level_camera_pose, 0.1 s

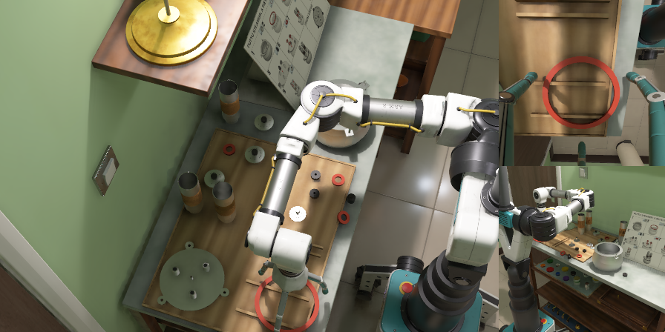R 21 1695 526, -3 100 -7, 67 -3 -74, 175, tips 0 -96 200, 83 48 200, -83 48 200. Base. Camera 1747, -4 88 47, 100 4 0
R505924382497600493567497426175t500500500i500500500m500500500 B500500500

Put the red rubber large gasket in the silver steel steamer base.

R505927382495600496567500426175
